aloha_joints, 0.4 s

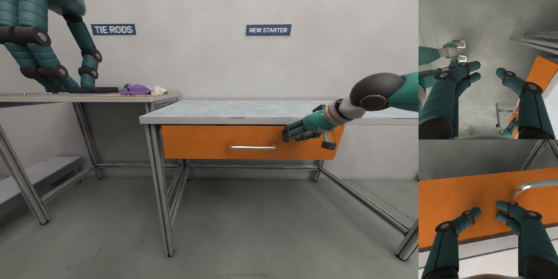R joints 56 71 -33 107 38 -48 -36, 647 -296 87, 74 14 -66, -8 99 13, 26, tips 0 -22 146, 12 21 147, -12 21 146. L joints 117 82 -63 128 -72 95 77, 404 199 261, 0 0 -100, 100 3 0, 27, tips 0 23 145, 12 -22 147, -12 -21 147. Torso joints 332. Base. Head 0 20. Camera 182 0 250, 94 0 -34, 0 -100 0
[2.041, 1.429, -1.107, 2.232, -1.249, 1.664, 1.342, 0.22, 0.000, 0.023, 0.145, 0.012, -0.022, 0.147, -0.012, -0.021, 0.147, 0.976, 1.243, -0.578, 1.861, 0.669, -0.832, -0.625, 0.21, 0.000, -0.022, 0.146, 0.012, 0.021, 0.147, -0.012, 0.021, 0.146, 0.332, 0.000, 0.000, 0.000, 0.001, 0.349]

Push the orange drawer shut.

[2.041, 1.430, -1.106, 2.232, -1.249, 1.664, 1.342, 0.43, 0.000, 0.040, 0.145, 0.012, -0.039, 0.147, -0.012, -0.039, 0.147, 0.951, 1.263, -0.564, 1.898, 0.661, -0.839, -0.603, 0.41, 0.000, -0.038, 0.145, 0.012, 0.038, 0.147, -0.012, 0.038, 0.146, 0.332, 0.000, 0.000, 0.000, 0.001, 0.348]
